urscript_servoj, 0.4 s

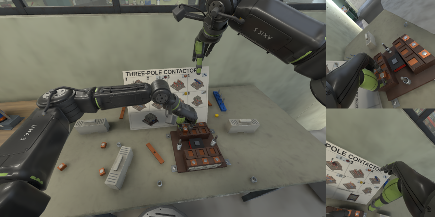R joints 108 23 -78 80 -108 91 -125, 581 -83 325, 0 0 -100, 100 0 0, 96, tips 15 -12 123, 21 106 124, 4 106 125, -13 107 122, -28 104 102. L joints 84 23 -87 100 86 -54 -2, 438 -60 100, 0 0 -100, -21 98 0, 5, tips 15 -33 124, 16 -61 125, 7 -45 62, -10 -42 56, -22 -42 51. Torso joints 412. Base. Camera 107 6 534, 71 7 -70, 9 -100 0
servoj([1.8798, 0.4034, -1.3677, 1.3988, -1.8874, 1.5819, -2.1803]) # right
rq_move(0) # right
set_thumb([0.015, -0.012, 0.123]) # right
set_index([0.021, 0.106, 0.124]) # right
set_middle([0.004, 0.106, 0.125]) # right
set_ring([-0.013, 0.107, 0.122]) # right
set_little([-0.028, 0.104, 0.102]) # right
servoj([1.4675, 0.4081, -1.5183, 1.7431, 1.4981, -0.9491, -0.0401]) # left
rq_move(242) # left
set_thumb([0.015, -0.033, 0.124]) # left
set_index([0.016, -0.061, 0.125]) # left
set_middle([0.007, -0.045, 0.062]) # left
set_ring([-0.010, -0.042, 0.056]) # left
set_little([-0.022, -0.042, 0.051]) # left
set_torso([0.412])
set_base([0.000, 0.000, 0.0000])

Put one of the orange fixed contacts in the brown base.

servoj([1.4478, 0.3931, -1.5257, 1.7184, 1.4851, -0.9319, -0.0586]) # left
rq_move(255) # left
set_thumb([0.016, -0.045, 0.120]) # left
set_index([0.017, -0.049, 0.121]) # left
set_ring([-0.011, -0.042, 0.057]) # left
set_little([-0.022, -0.042, 0.050]) # left
